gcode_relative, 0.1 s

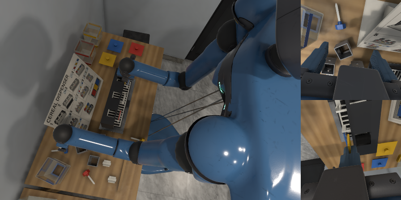R 432 -143 203, 6 -21 -98, 97 24 1, 3. L 535 310 190, 17 3 -99, 20 -98 0, 94. Base. Camera 249 336 1179, -1 -39 -92, -90 -40 18

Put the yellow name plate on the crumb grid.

T1 G91 G1 X-9.5 Y21.4 Z-5.0 A0.0 B0.0 C0.0 S0.0
